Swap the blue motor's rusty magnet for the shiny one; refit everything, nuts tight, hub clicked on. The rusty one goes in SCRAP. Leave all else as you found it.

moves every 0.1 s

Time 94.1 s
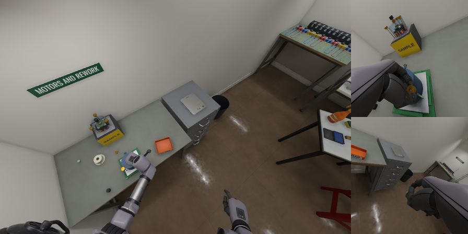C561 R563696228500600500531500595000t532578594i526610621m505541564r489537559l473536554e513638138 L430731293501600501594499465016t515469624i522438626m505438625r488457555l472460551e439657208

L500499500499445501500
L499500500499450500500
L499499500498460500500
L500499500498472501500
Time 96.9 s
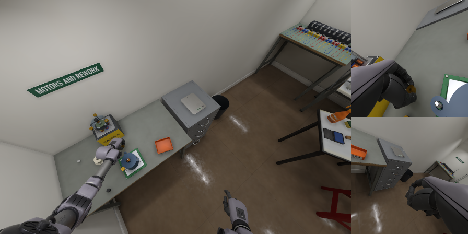C561 R563696228500600500531500595000t532578594i526610621m505541564r489537559l473536554e513638138 L394744320501600500495500400016t515469624i522438626m505438625r488457555l472460551e401650231

L499523500500522500500
L500519501500516500500
L501514501500508500500
L501510500
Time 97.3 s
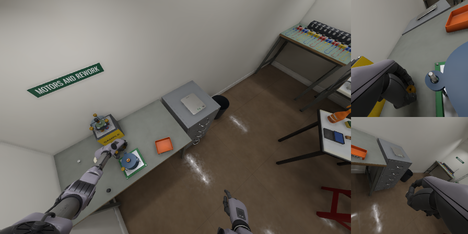C561 R563696229500600500531500595000t532578594i526610621m505541564r489537559l473536554e514638138 L394753321500600500469500405016t515469624i522438626m505438625r488457555l472460551e403648243

Lt502486496i499510497m500506498
Lt502488497i499508498m500504499
L500501499500500500500t502486496i499509498m500505499
Lt502484495i499510497m500506498
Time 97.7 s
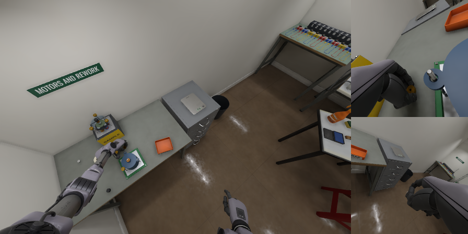C561 R563696229500600500531500595000t532578594i526610621m505541564r489537559l473536554e513638138 L394754321500600500469500405017t515470624i522438626m505438625r488457555l472460551e403648245

Lt502482494
Lt501491498i500505499m500503499
Lt500501500i500499500m500499500
hold
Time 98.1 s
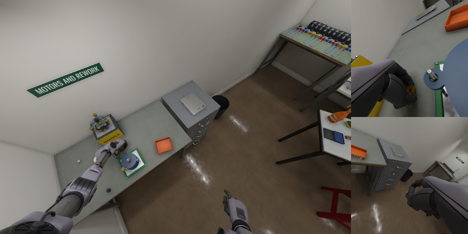C561 R563696229500600500531500595000t532578594i526610621m505541564r489537559l473536554e514638138 L394754321500600500469500405018t515471625i522438626m505438625r488457555l472460551e403648245

Li500499500m500499500
Lt500501500i500499500m500499500
Li500498500m500499500
Lt500505500i501494500m500495500r500500501
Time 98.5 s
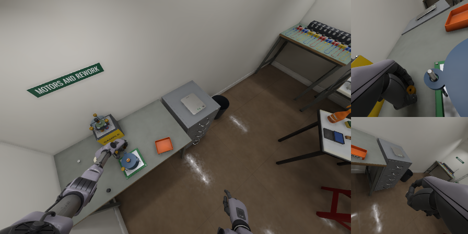C561 R563696229500600500531500595000t532578594i526610621m505541564r489537559l473536554e514638138 L394754321500600500469500405020t515472624i522437626m505436625r488457555l472460551e403648245

Lt500508500i501490500m500493500r500502505l500501504
Lt501509500i501490500r500501505l501503505
Li501492500r500501505l501502506
Lt501504500r500501505l500501505
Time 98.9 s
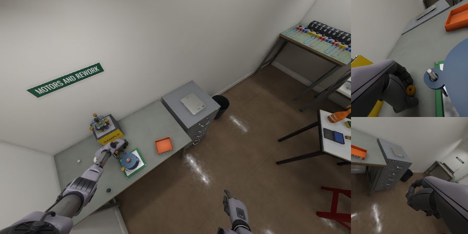C561 R563696229500600500531500595000t532578594i526610621m505541564r489537559l473536554e514638138 L394754321500600500469500405036t515479624i523427625m505429625r488458561l473463556e403648245

Lt500502500r500501505
Lt500498500i500502500r500501504
Lt500492499m500503499r500501501
Lt500486497i500506499m500506498r500500497l500500498
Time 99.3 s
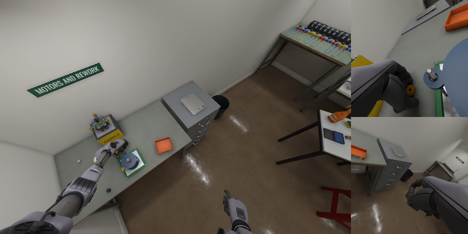C561 R563696229500600500531500595000t532578594i526610621m505541564r489537559l473536554e514638138 L394754321500600500469500405035t515478624i523426625m505430625r489460566l473462559e403648245

Lt501482496i499508498m500508497
L500497499i499508498m500505498r500500497l500500497
L500489500t499510503i500498501m500495502r500500503l500500502
L499483500500507500500t499514503m500494502
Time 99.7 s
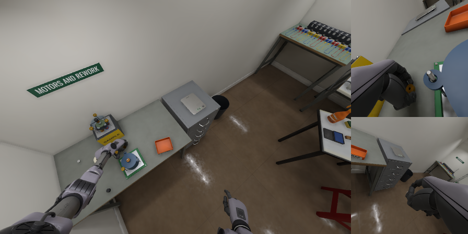C561 R563696229500600500531500595000t532578594i526610621m505541564r489537559l473536554e513638138 L394752320500600500469500405021t516468623i522433624m505432624r489460563l473462557e402648242

L500479500500521500500t499514502r500500503
L500475501500534500500t500504500m500499500
L500471501500543499500t500499500
L501469499500549499500t500497500m500501500
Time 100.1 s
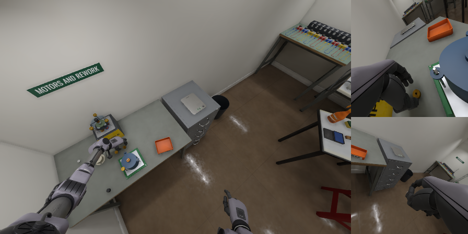C561 R563696228500600500531500595000t532578594i526610621m505541564r489537559l473536554e514638138 L394743320499600500433499426036t515479625i523429625m505428625r489460566l473462559e394644244

L502469496500551499500
L504472491499550499500
L505475487499550499500
L506479481499550499500
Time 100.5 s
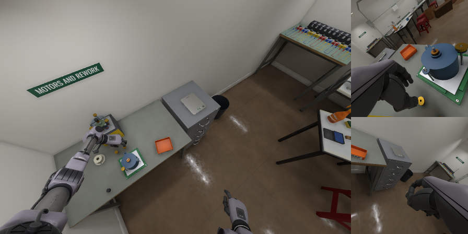C561 R562696229500600500531500595000t532578594i526610621m505541564r489537559l473536554e514638138 L395732317499600500401499488033t515478625i523429625m505429625r489460566l473462559e393639254

L508483474499550499500
L511488466499549500500
L515493456499550500500
L516497449499550500500
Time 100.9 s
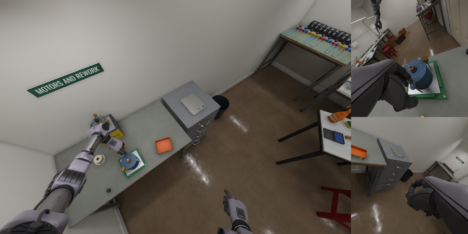C561 R563696229500600500531500595000t532578594i526610621m505541564r489537559l473536554e513638138 L399726304499600501416499554033t515478625i523429625m505429625r489460566l473462559e394641250

L517500446499550500500
L516500450499545500500
L514500458499537500500
L510500468499528500500
